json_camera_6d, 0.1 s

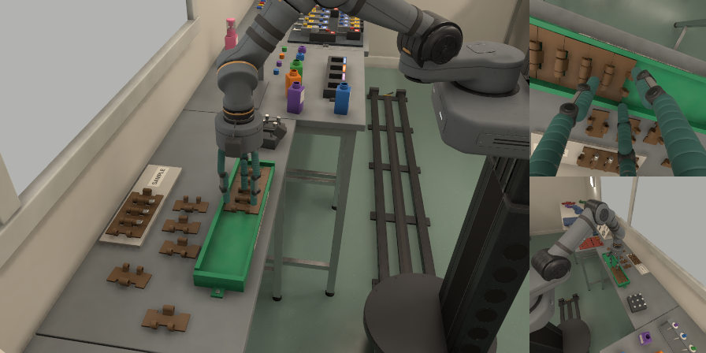R -53 39 1060, 0 81 58, 78 36 -50, 56. Base. Camera 721, 0 -81 -59
{"arm": {"position": [-0.053, 0.039, 1.060], "rotation": [0.621, -0.457, 0.636, 0.784, 0.363, -0.504], "gripper": 0.056}, "base": [0.000, 0.000, 0.000]}

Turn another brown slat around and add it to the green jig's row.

{"arm": {"position": [-0.051, 0.012, 1.054], "rotation": [0.621, -0.459, 0.635, 0.783, 0.362, -0.505], "gripper": 0.056}, "base": [0.000, 0.000, 0.000]}
